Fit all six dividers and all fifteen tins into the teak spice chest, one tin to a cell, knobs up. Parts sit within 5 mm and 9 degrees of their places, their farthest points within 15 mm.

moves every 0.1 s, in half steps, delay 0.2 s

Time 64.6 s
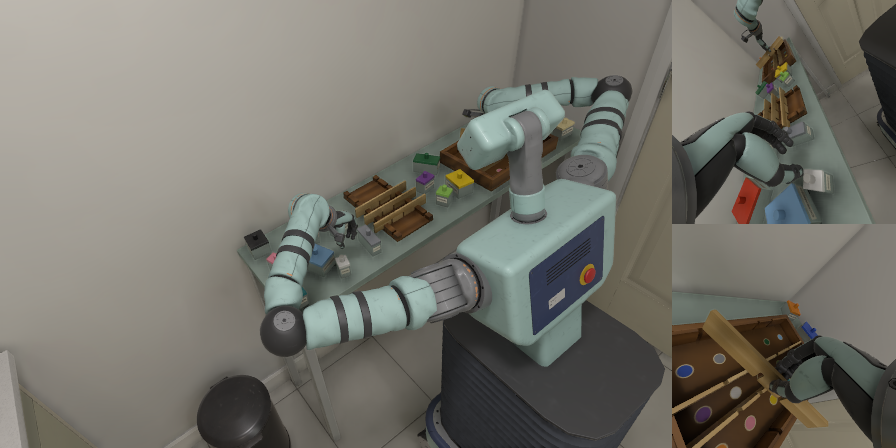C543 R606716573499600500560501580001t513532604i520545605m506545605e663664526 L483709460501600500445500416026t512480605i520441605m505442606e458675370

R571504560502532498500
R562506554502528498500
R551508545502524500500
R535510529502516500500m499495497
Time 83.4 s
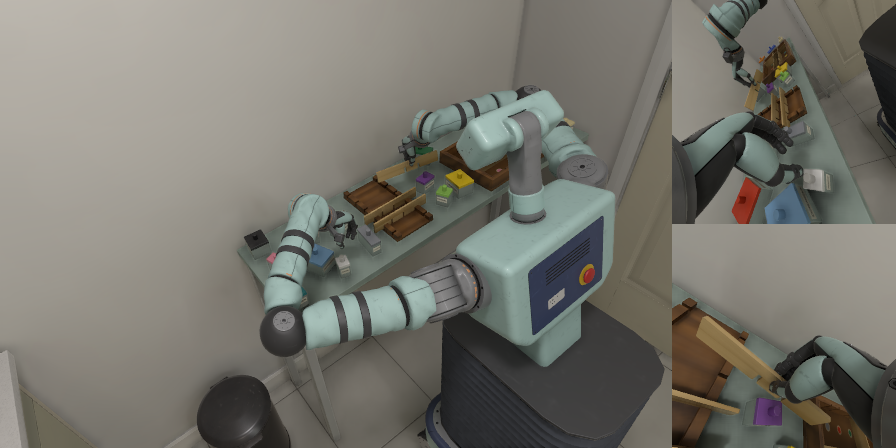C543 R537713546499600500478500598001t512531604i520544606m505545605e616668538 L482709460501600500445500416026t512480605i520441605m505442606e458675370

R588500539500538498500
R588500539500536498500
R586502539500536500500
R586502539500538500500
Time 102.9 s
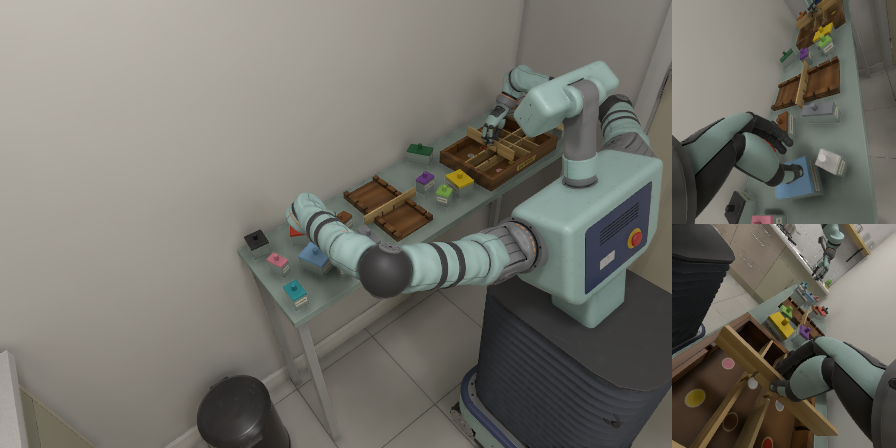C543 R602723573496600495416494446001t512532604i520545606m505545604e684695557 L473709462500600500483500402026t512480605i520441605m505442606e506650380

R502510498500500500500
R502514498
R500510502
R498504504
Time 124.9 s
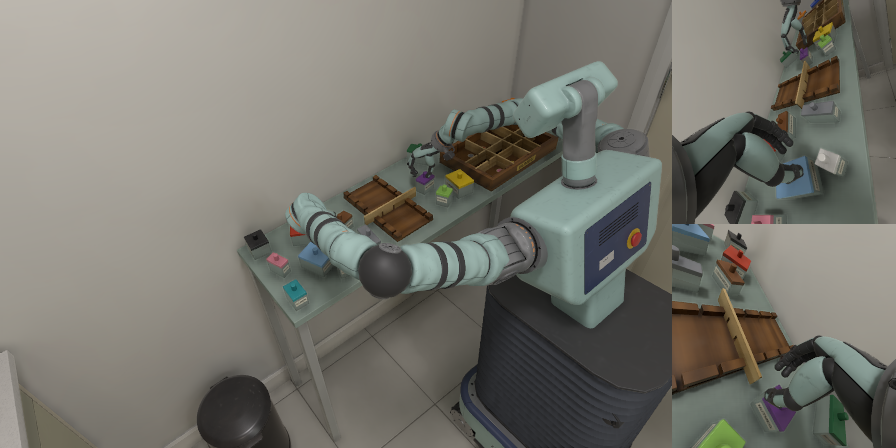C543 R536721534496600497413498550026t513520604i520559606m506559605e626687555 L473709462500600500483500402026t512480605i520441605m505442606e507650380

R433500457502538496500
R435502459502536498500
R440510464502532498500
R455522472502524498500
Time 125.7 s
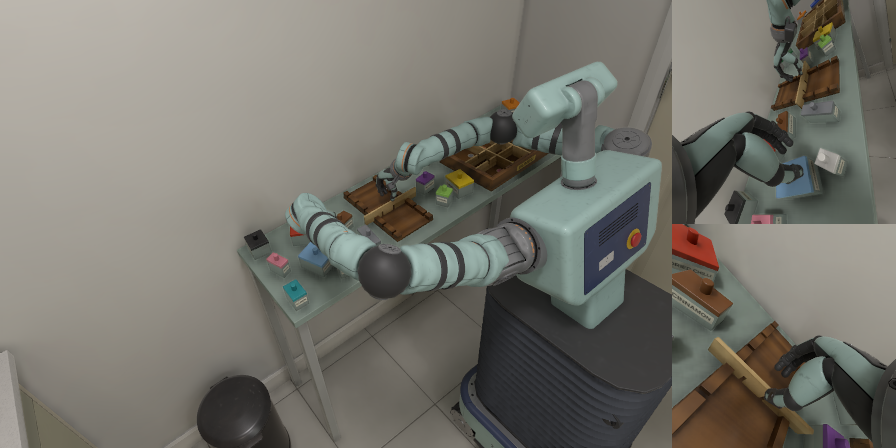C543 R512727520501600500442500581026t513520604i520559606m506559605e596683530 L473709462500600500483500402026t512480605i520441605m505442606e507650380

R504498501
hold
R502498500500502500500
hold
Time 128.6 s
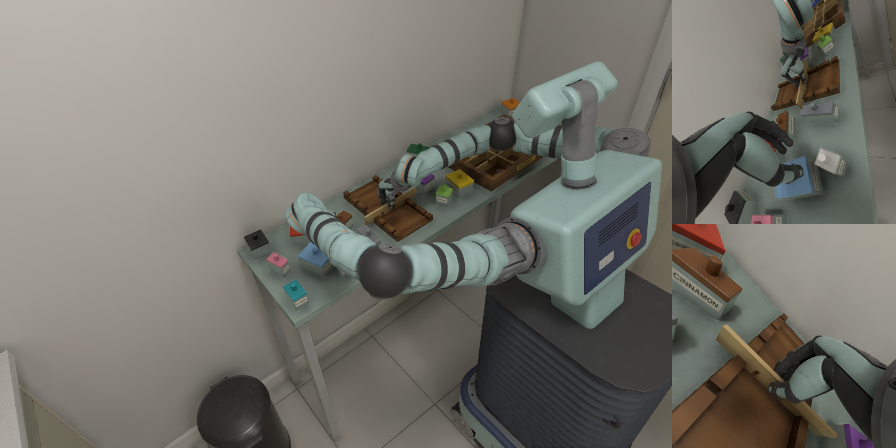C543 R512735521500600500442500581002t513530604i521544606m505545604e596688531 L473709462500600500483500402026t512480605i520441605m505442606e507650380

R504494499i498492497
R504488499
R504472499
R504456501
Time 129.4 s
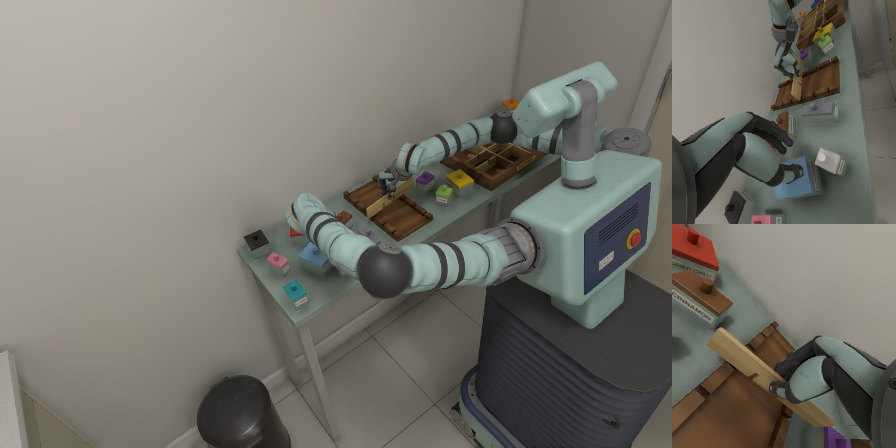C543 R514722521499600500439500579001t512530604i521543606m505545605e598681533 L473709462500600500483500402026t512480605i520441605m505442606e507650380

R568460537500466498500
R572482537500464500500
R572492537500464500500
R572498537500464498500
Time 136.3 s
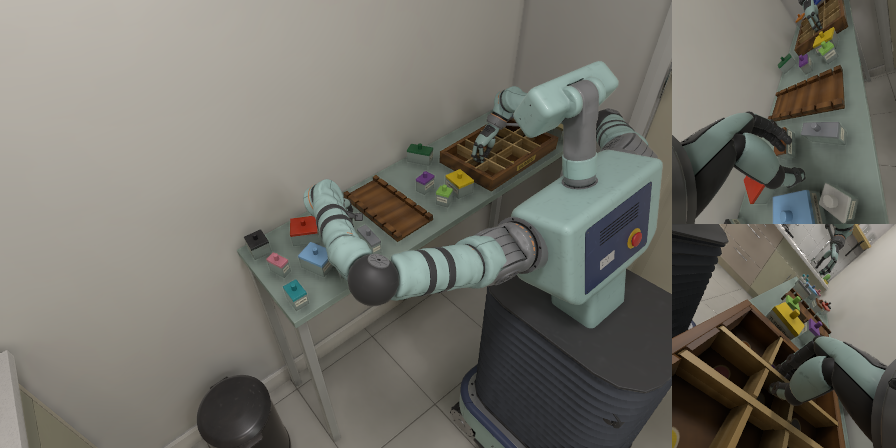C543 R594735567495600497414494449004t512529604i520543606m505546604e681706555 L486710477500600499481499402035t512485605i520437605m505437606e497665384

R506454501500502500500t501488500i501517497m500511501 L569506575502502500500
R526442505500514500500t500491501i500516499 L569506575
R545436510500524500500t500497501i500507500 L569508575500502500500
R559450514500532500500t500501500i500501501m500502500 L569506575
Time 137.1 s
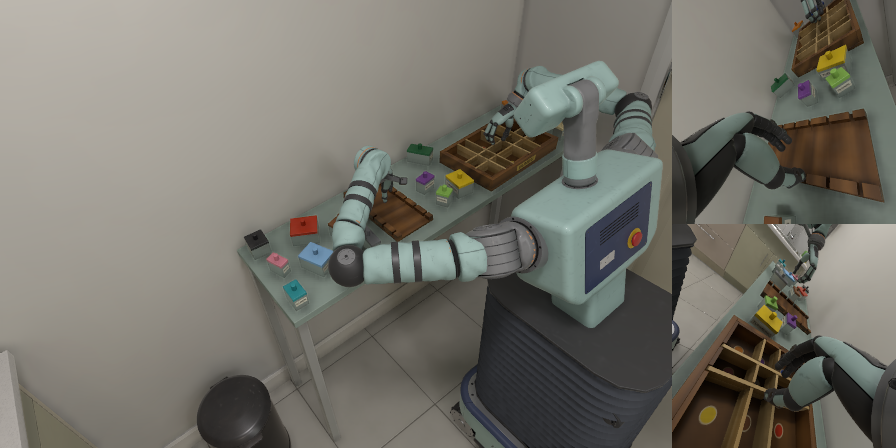C543 R609719572495600499403495478026t513520605i520559605m505558605e699690550 L515714512500600499478499402035t512485605i520437605m505437606e487688422

R566484517500536498500 L565508573
R561486514498534500500 L558508566500502498500
R555488513500532500500e532438458 L551508557
R551488511500530498500e529472463 L549508555502502500500
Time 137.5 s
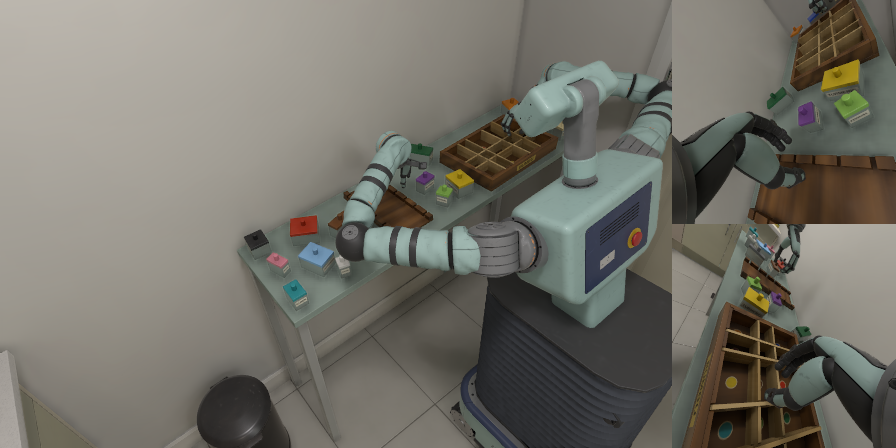C543 R623716576496600500400496506026t513520605i520559605m505558605e711675540 L529716529500600499477499403035t512485605i520437605m505437606e492691443

R557488511499532496500e532526472 L551508559
R567486515498536498500e536550470 L549510557
R570484517500538498500e532540468 L540512548
R571484515501538496500 L526512532
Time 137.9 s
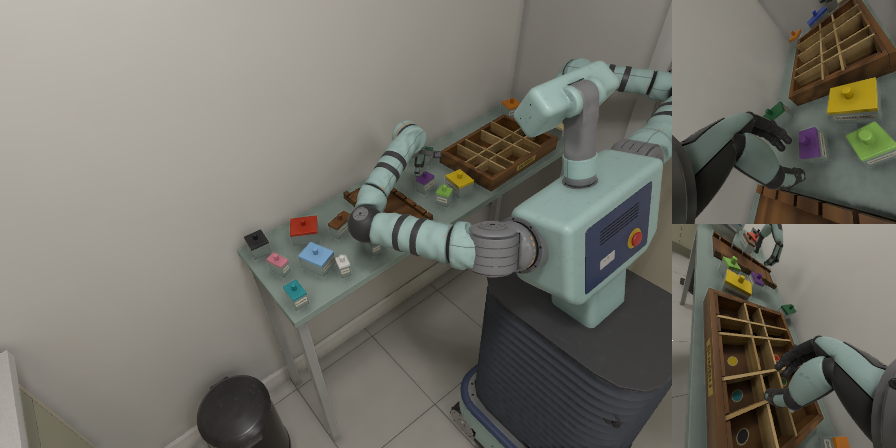C543 R636714580497600500405497531026t513520605i520559605m505558605e719678532 L541718542499600499476499403035t512485605i520437605m505437606e499692458

R567484515500538498500 L509512511
R565482514500538498500 L498506500
R565484514499538496500 L499502496500502498500
R564486516498538498500
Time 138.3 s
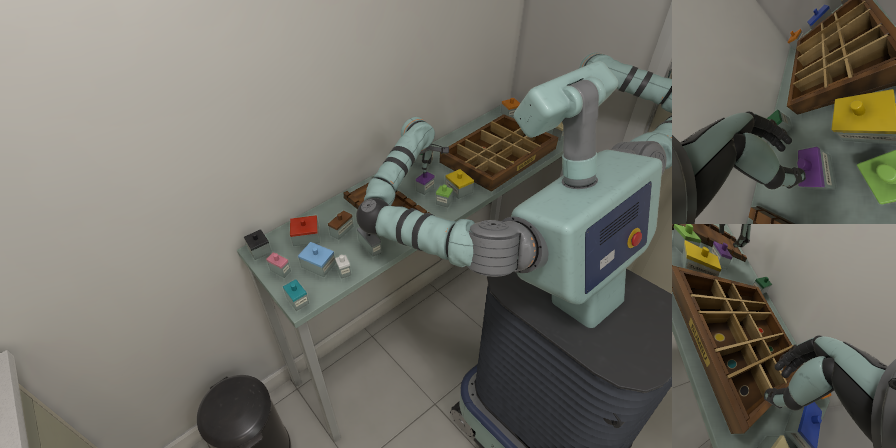C543 R651711585498600501418498557026t513520605i520559605m505558605e725685525 L545721547500600500476500403035t512485605i520437605m505437606e502694462

R562488518500536498500
R555492515500530498500
R539496509498522498500
R524498503498514498500
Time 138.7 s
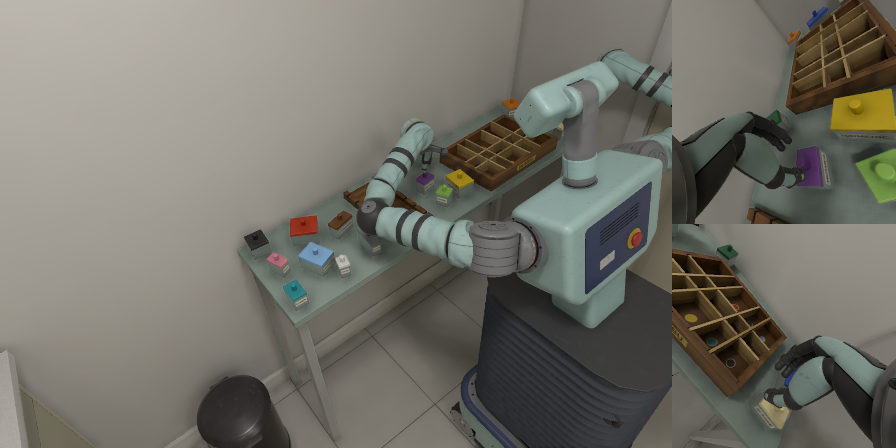C543 R665709589499600501436499577026t513520605i520559605m505558605e728687520 L545721547500600500475500403035t512485605i520437605m505437606e502695462

R508498499500508498500
hold
hold
hold
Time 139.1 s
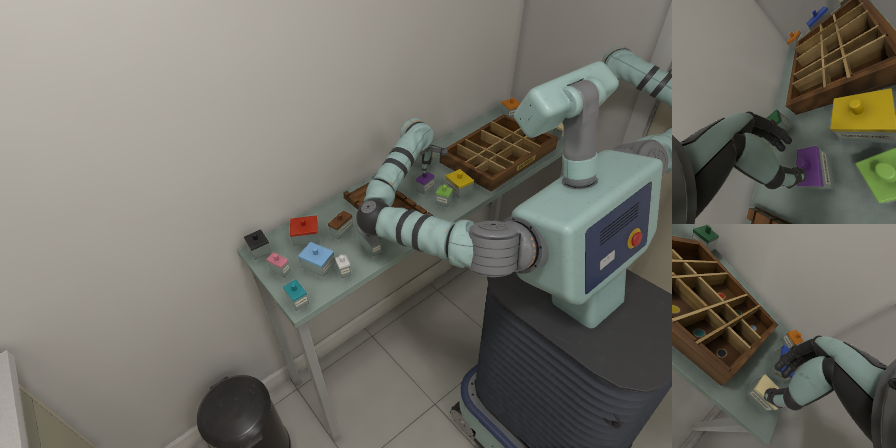C543 R668709590500600500442500581026t513520605i520559605m505558605e729687519 L545721547500600500475500403035t512485605i520437605m505437606e502695462

hold
L499498496
R499496496 L497498496
hold
R499496496
hold
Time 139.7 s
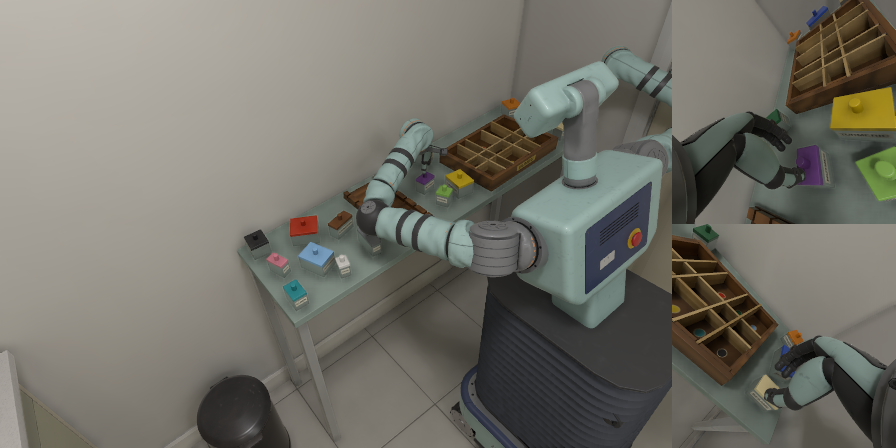C543 R668709590500600500442500581026t513520605i520559605m505558605e729687519 L544722547500600500475500403035t512485605i520437605m505437606e502695462

hold
L499504496t500493500i500505500m500506500
L499512496t500488500i500511500m500512500
L501516496t500487500i500512500m500513500
L501516496502498502500t501497500i500501500m500502499
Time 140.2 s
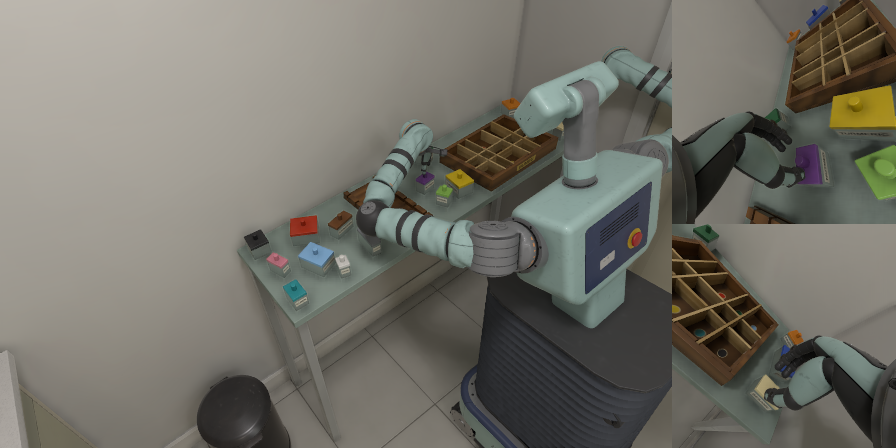C543 R668709590500600500442500581026t513520605i520559605m505558605e729687519 L544723547500600500475500403025t512480605i520441605m505442606e502696462

L501516496t501493498i499503499m500503498
L501514496500500500500t500497500i500504500m500503500
L500508498t500496499i500504500m500504500
L500502498t500494498i500504499m500504499
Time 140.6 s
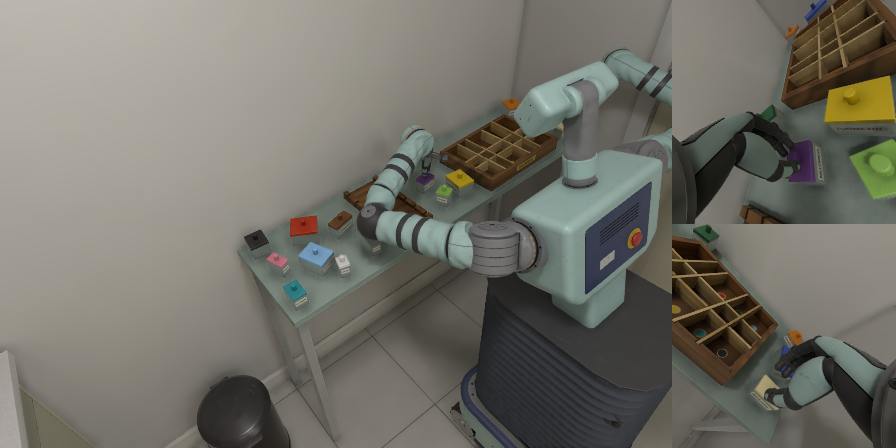C543 R668709590500600500442500581026t513520605i520559605m505558605e729687519 L544727546499600500475500403011t513471604i520447605m505449605e502698461

Lt501491497i499503498m500504498
hold
Lt501491497i499504499m500504498
hold
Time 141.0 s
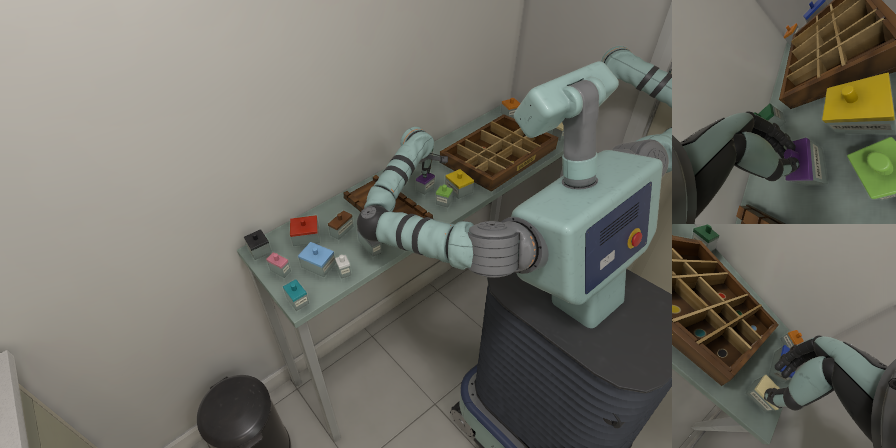C543 R668709590500600500442500581026t513520605i520559605m505558605e729687519 L544728546499600500475500403007t513470604i520449605m505451605e502698461

Li499505499m500505498
hold
R500496498502498502500
L500496498
R498496498500500500500 L500490498
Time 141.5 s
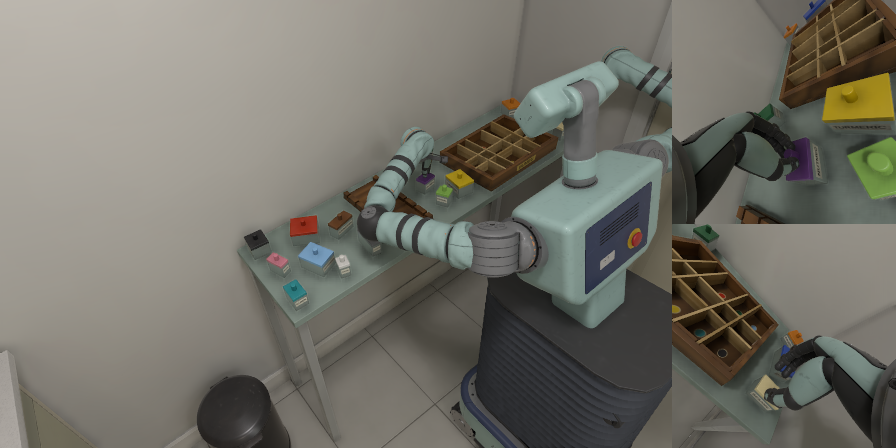C543 R668709590500600500441500581026t513520605i520559605m505558605e729688519 L544728546500600500475500403007t513470604i520450605m505451605e502698461

L500472498
L504452499
L518428502502502498500
L537416509502504498500
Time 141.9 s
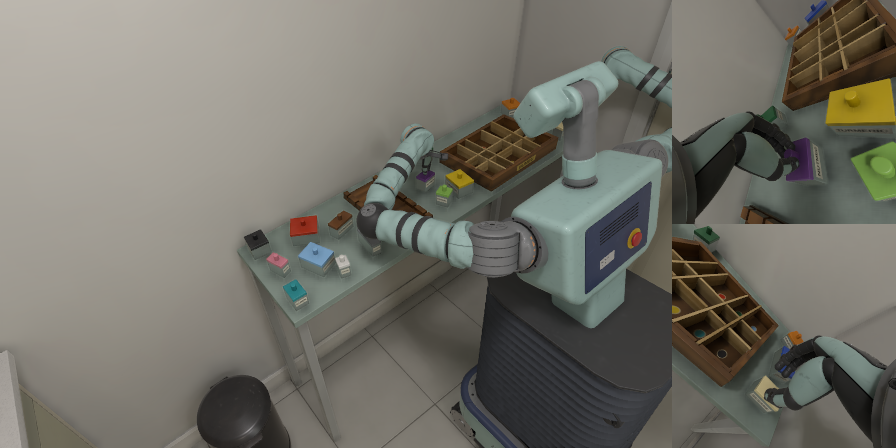C543 R667709590500600500441500581026t513520605i520559605m505558605e729688519 L545723547500600500475500403007t513470604i520449605m505451605e502695462

L562428518502506500500
L584446525502506500500
L595468528502506498500
L599488529504508499500
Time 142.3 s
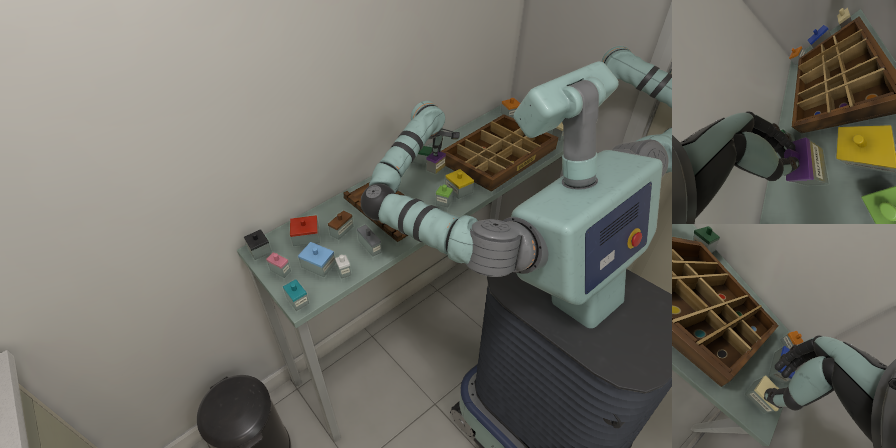C543 R667709590500600500441500581026t513520605i520559605m505558605e729688519 L558708551500600501472501404007t513470604i520449605m505451605e509685471

L597500529504508499500
L591506526504508499500
L578516522504506499500
L562524518504504499500
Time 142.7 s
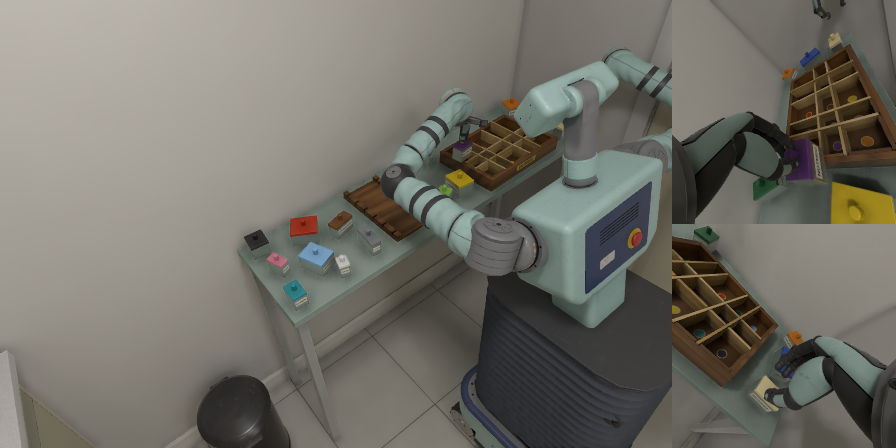C543 R667709590500600500441500581026t513520605i520559605m505558605e729688519 L579707558501600503466503406007t513470604i520449605m505451605e522683482

L535526509
L512522502502502498500
L500512498
hold
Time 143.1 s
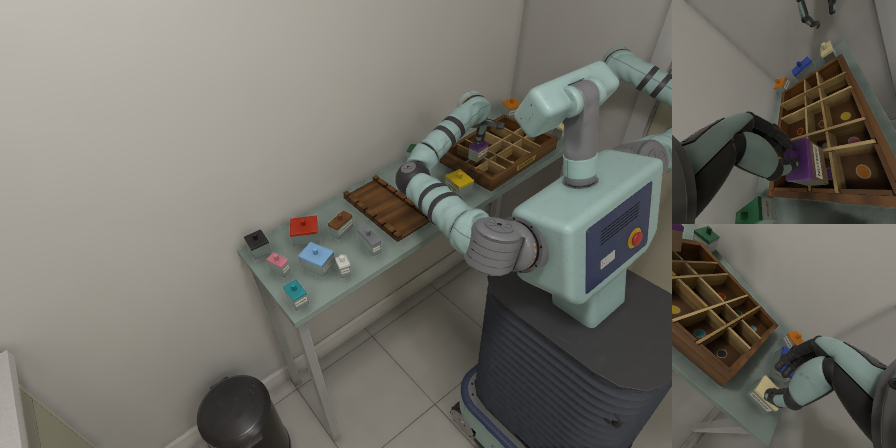C543 R667709590500600500441500581026t513520605i520559605m505558605e729687519 L588713562502600504464505407007t513470604i520449605m505451605e529687486

hold
hold
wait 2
L498500498498504500500
L496504499496508499500
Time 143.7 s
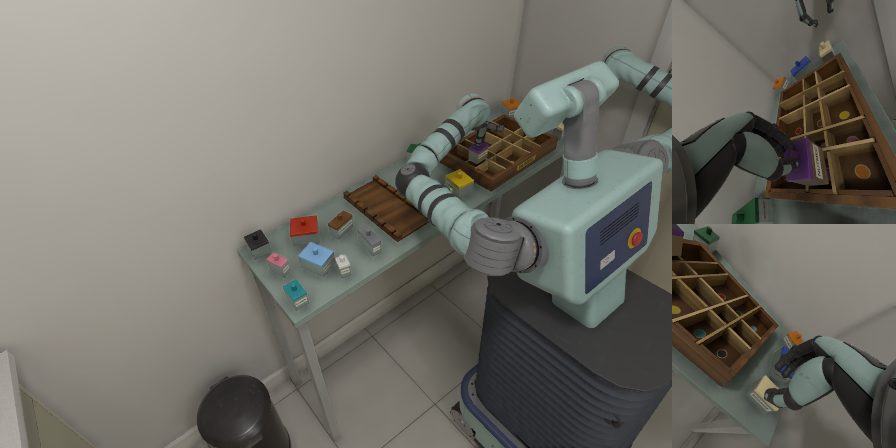C543 R667709590500600500441500581026t513520605i520559605m505558605e729688519 L588714562502600505464505407007t513470604i520449605m505451605e528687486

L496506499496506499500
L498510498
L500512498
L501510496
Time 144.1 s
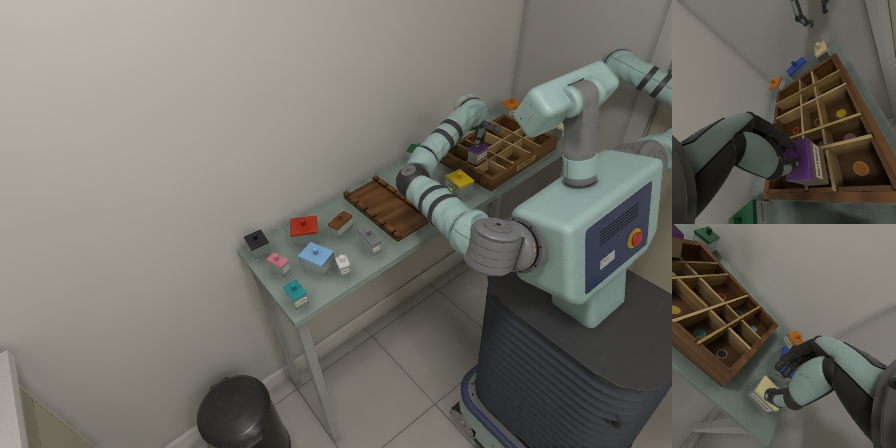C543 R667709590500600500441500581026t513520605i520559605m505558605e729688519 L588716562502600502460503408007t513470604i520449605m505451605e529689486

L499504496
hold
hold
L500506498
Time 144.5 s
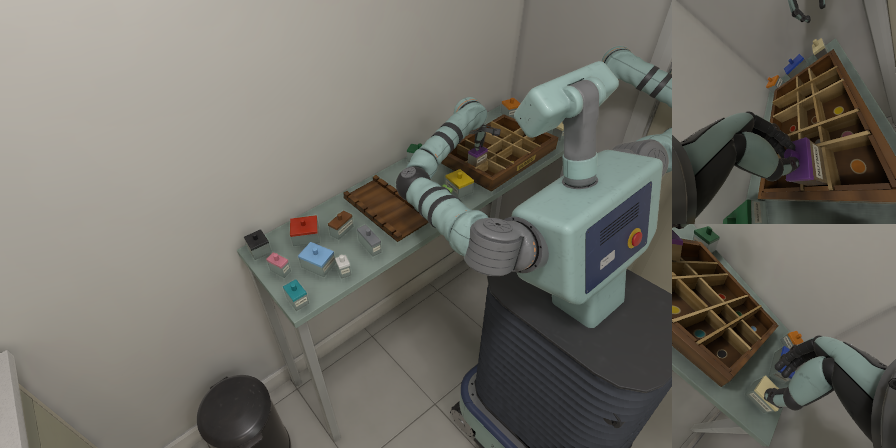C543 R667709590500600500441500581026t513520605i520559605m505558605e729688519 L588718562502600502460503408007t513470604i520449605m505451605e529690486

L501516496502500502500
L499518496
L498518498t500491497i500504499m500505498
L500518498
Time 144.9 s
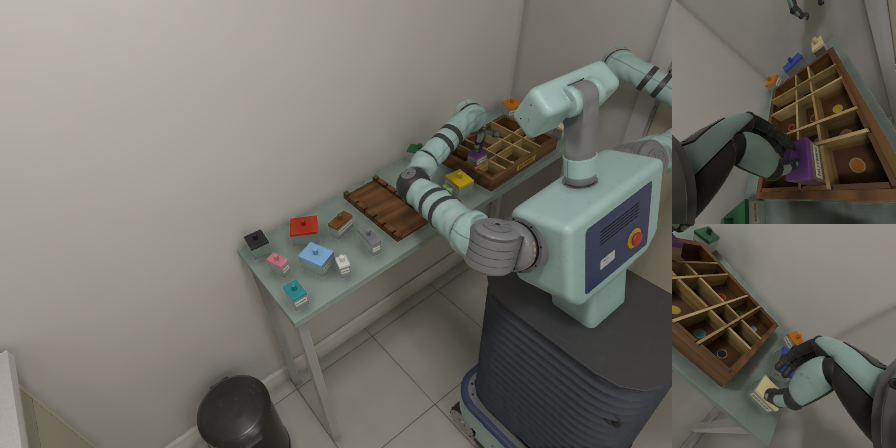C543 R667709590500600500441500581026t513520605i520559605m505558605e729688519 L588721562501600503460503408007t513470604i520449605m505451605e529692485

L501516496
L501508496
hold
hold
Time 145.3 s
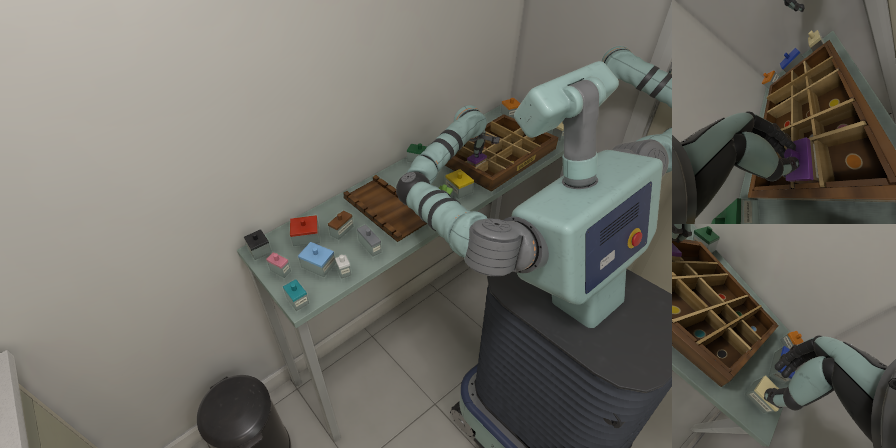C543 R667709590500600500441500581026t513520605i520559605m505558605e729688519 L588725562501600503460503408007t513470604i520450605m505451605e529694485

Re499508506
Re490532513
Re486546518
Re481552520
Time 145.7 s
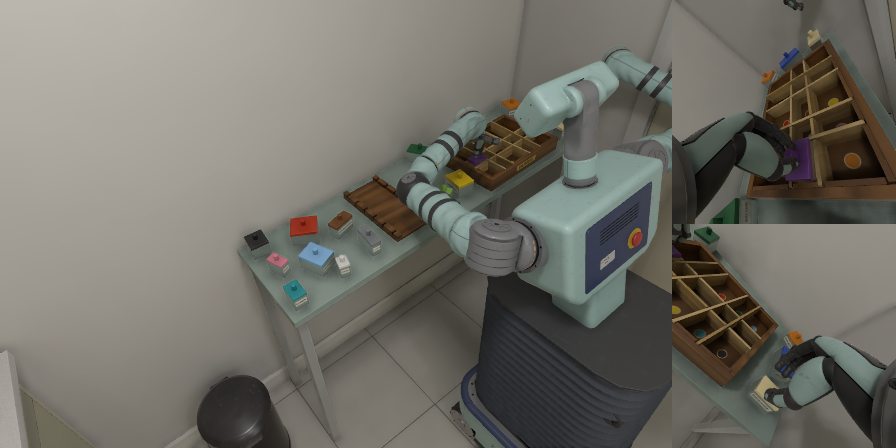C543 R667709590500600500441500581026t513520605i520559605m505558605e728691520 L588725562501600503460503408007t513470604i520450605m505451605e529694485

R501496496e477554521
R495496495t500496500i500504500m500504500e475544523 Lt500494498i499503499m500504498
R474494497500498500500t500495500i500505500m500505500e481514524 Lt500499500i500501500m500501500
R452494498498494498500e484484528 Lt500501500i500499500m500499500
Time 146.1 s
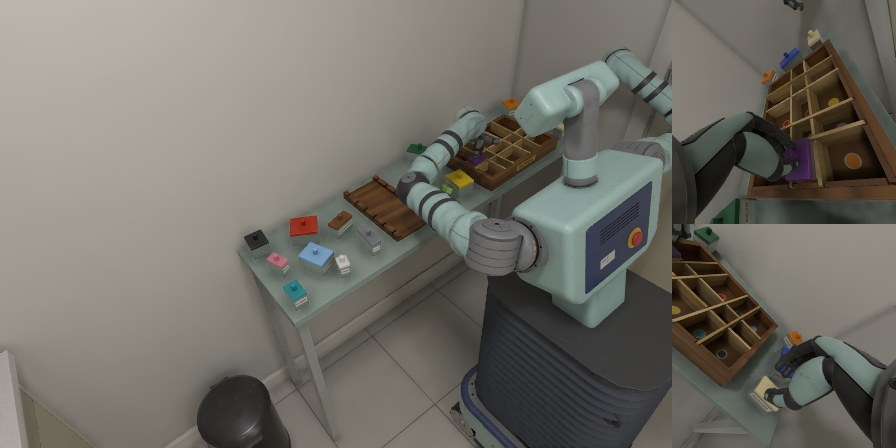C543 R667709590500600500441500581026t513520605i520559605m505558605e724702524 L588725562501600503460503408007t513470604i520450605m505451605e529694485

R428496497498490498500 L499496496t500501500i500498500m500498500
R410500495498488500500 L497490496t500502500i500498500m500498500
R400504495498488500500 L495474493t500502500i500497500m500497500
R396504495500488500500e459454551 L488460482500498500500t500507500i500493500m500492500
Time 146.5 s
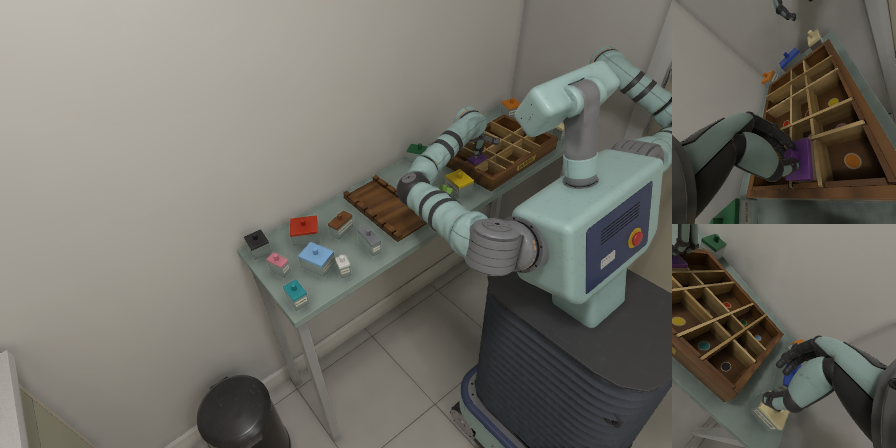C543 R655709590501600499437502578035t513515605i520564605m505563605e719696532 L588725562501600503460503408010t513472604i520448605m505449605e529694485

R398504495500488500500e449462554 L465464457500494500500t500511500i500490500m500489500
R400504495498488500500e443484555 L442472434500492500500t500510500
R398504495498488500500e426514561 L432474421498490500500t500507500m500494500
R396506495498486500500e416536560 L428478418496488499500
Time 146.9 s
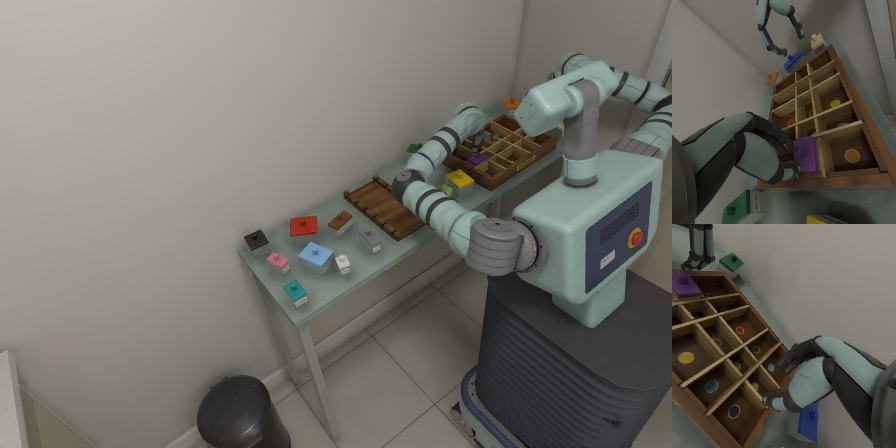C543 R632711589503600497430504572036t513515605i520564605m505563605e709687543 L582718556501600503463503407027t513479604i520440605m506440605e519690480

R394506494500486500500e406540555 L428478420496488499500m500499500
R394506494500488500500e401536548 L428478418498490502500
R396504495498488500500e398532541 L428478416498490502500
R396504495498486500500 L430478418496488499500
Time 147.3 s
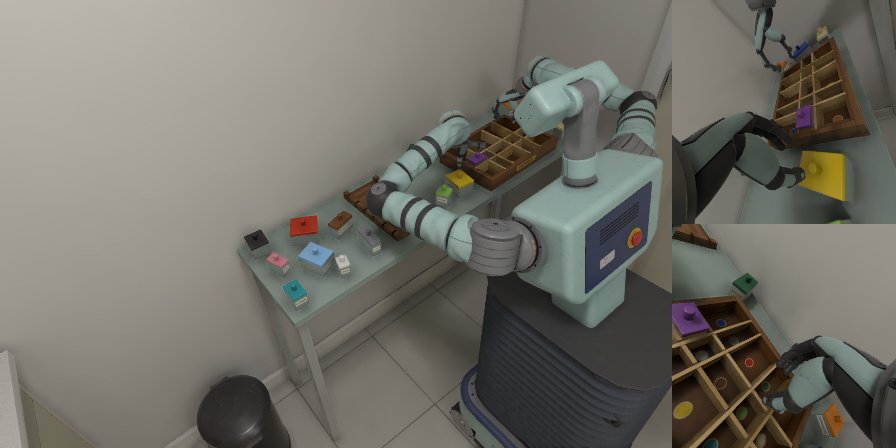C543 R610713588505600496424506564036t513515605i520564605m505563605e689693555 L567714538501600502471503404035t513484604i520437605m506436605e503687465

R396506495500486500500 L432480421496488499500
R396506495500488500500 L437484427496490501500
R396508495500488498500 L453490446496494501500
R398508495500486498500 L470494464498496500500
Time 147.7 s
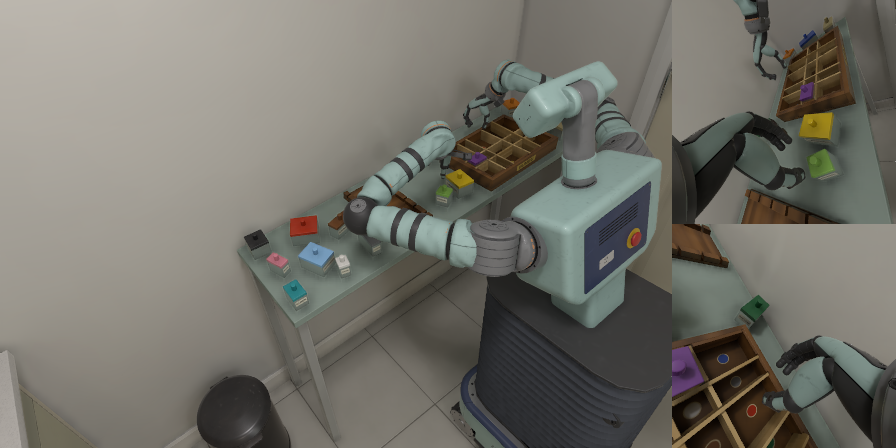C543 R587715588507600495418509557036t513515605i520564605m505563605e667697560 L551710521501600502479502402035t513484604i520437605m506436605e492682446

R398508495500488500500 L486498482
R400506495500488500500
R406508496500488500500
R416510497500490500500
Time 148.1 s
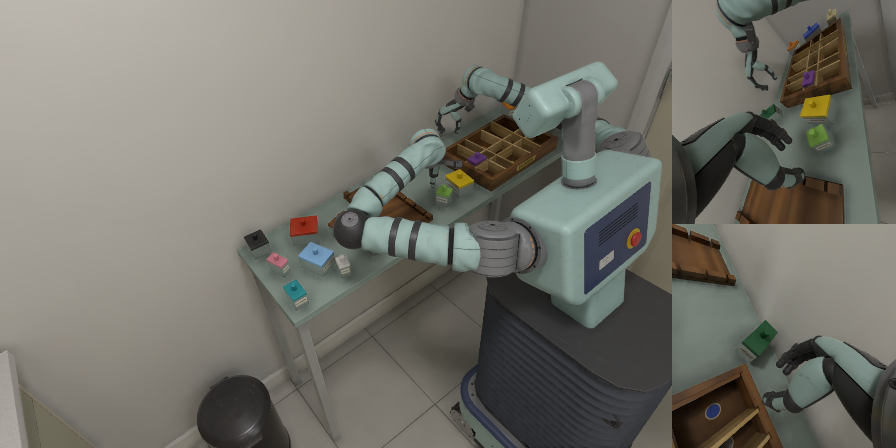C543 R564717587510599495413511549036t513515605i520564605m505563605e644697560 L546710514501600501482501402035t513484604i520437605m506436605e490682440

R430510495500492500500
R448510495500494500500
R474510497 L502496498
R494508497
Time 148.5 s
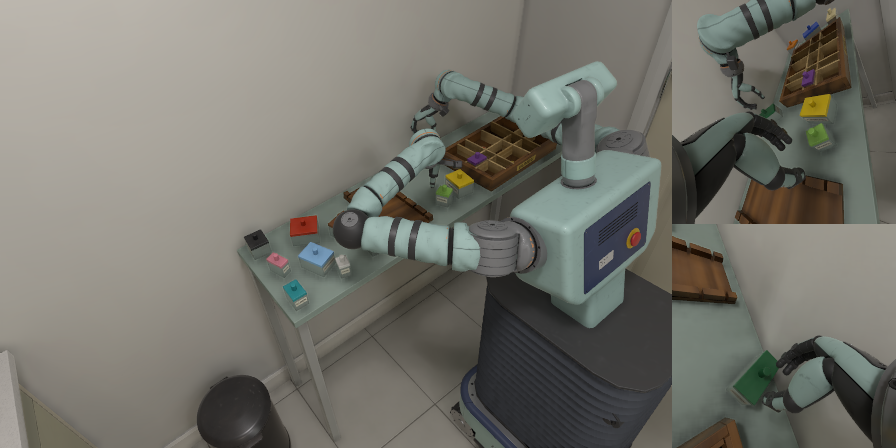C543 R546720587512599495410513542036t513515605i520564605m505563605e627694555 L546710514500600500482501402035t513484604i520437605m506436605e490681440

hold
hold
R502498498
hold
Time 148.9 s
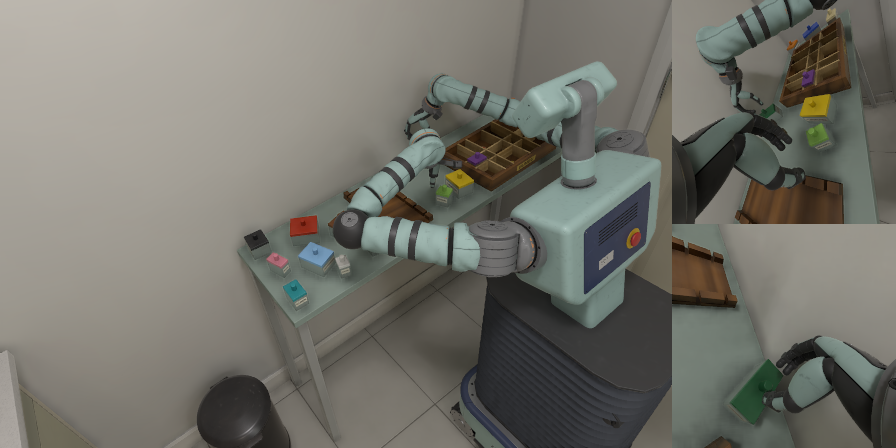C543 R544721587511599495410513542036t513515605i520564605m505563605e627695554 L546709515500600500482500402035t513484604i520437605m506436605e490681440

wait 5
R504496499
R506496499
hold
hold
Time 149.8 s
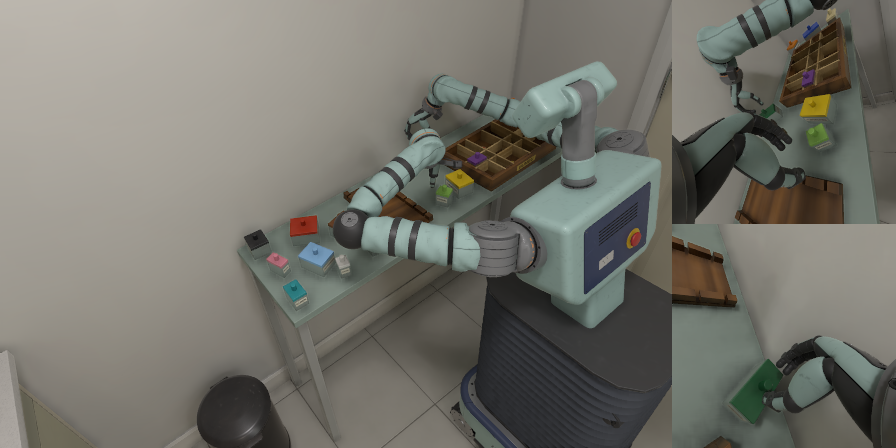C543 R545722587511599495410512542036t513515605i520564605m505563605e627695555 L546710514501600500482501402035t513484604i520437605m506436605e490681440

R502506498t500503500i500499500m500499500
R502514498t500508500i500493500m500494500
R502516498500498500500t500513500i500488500m500488500 L502498500
R504516499t500512500i500488500m500488500
